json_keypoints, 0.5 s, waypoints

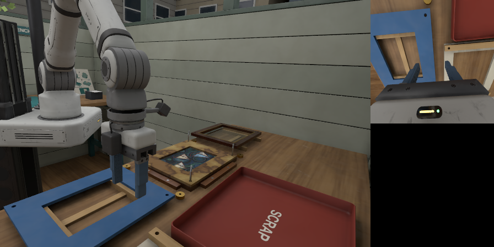R 402 -499 117, 0 -1 -100, 71 -70 1, 65. Base. Camera 466 -892 351, 11 96 -26, 99 -10 5
{"arm": {"points": [402.0, -498.1, 237.2, 372.0, -469.6, 116.8, 432.8, -529.2, 117.7]}, "base": [0.0, 0.0, 0.000]}

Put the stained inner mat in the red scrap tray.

{"arm": {"points": [449.3, -306.8, 237.4, 419.2, -277.6, 117.1, 480.1, -337.2, 117.6]}, "base": [0.0, 0.0, 0.001]}
